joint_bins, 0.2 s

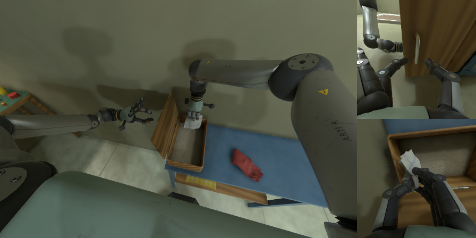R joints 101 -4 -118 67 -67 21 -18, 586 37 180, 0 0 -100, -100 0 0, 0, tips 0 -9 145, 23 0 147, 0 8 150, -23 -1 147. L joints 66 76 -111 94 28 62 72, 482 261 245, 19 -98 1, 0 -1 -100, 34, tips 0 27 145, 23 -103 129, 0 -25 146, -23 -102 129. Torso joints 787. Base. Camera 129 21 727, 60 14 -79, 23 -97 0

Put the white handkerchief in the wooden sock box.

127 136 128 153 139 96 146 0 128 128 128 128 128 128 128 128 128 128 128 128 128 128 128 128 128 128 128 69 128 128 128 128 128 128 128 128 128 128 128 128 128 128 128 128
